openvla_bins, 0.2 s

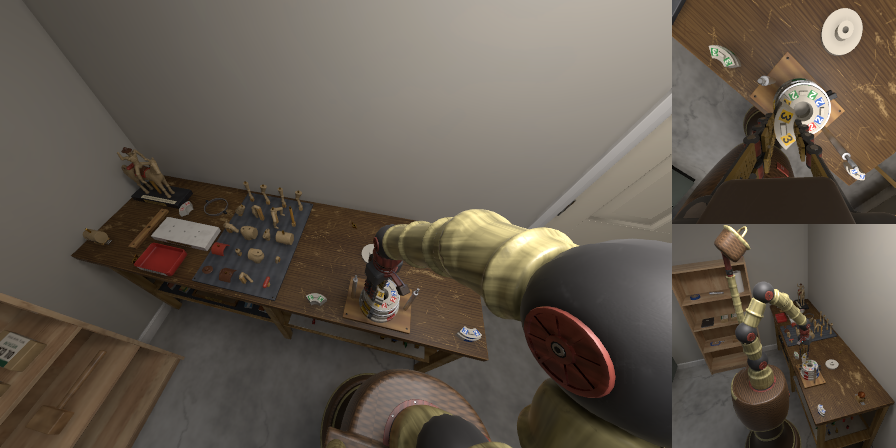R 129 210 774, 0 61 79, 85 -41 32, 29. Base. Head 16 52. Camera 1766, 0 -61 -79

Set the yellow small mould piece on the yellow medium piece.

128 131 132 128 129 129 35 128 128 128 128 128
